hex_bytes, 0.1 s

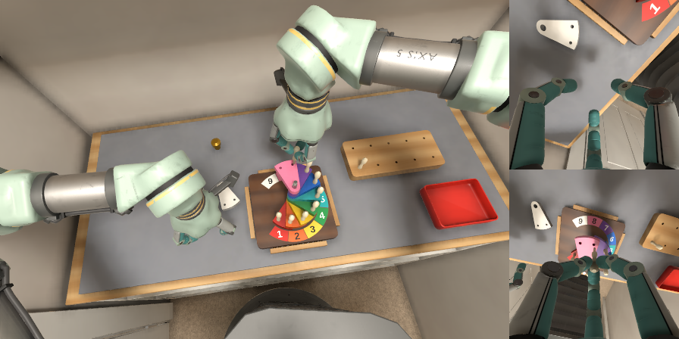R 60 464 266, 0 100 0, 99 0 -14, 7, tips 0 -11 146, 10 6 146, -10 5 146. L -131 560 138, 0 100 0, 94 0 -33, 55, tips 0 35 147, 30 -18 146, -31 -18 146. Base. Camera 683, -5 90 43, 100 5 0

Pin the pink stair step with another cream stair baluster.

8067F880E7F67EC800FFF8008008008008008008008008008008008008008008009DB800800800800800800800800800800800800
